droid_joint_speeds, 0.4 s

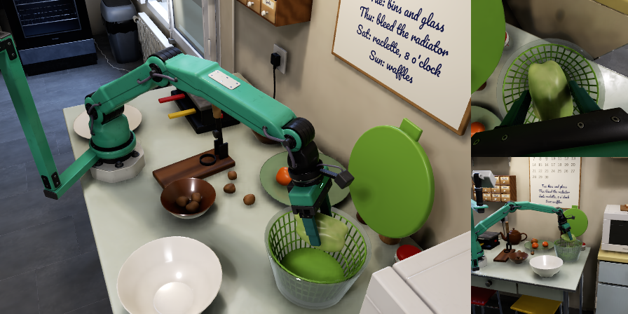R joints 17 50 52 57 170, 666 -207 170, 35 -11 -93, -14 -99 6, 70. Camera 706 -834 821, -28 74 -61, 94 35 0

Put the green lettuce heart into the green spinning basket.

[0.00, 0.21, 0.06, -0.19, 0.00, 0.39]
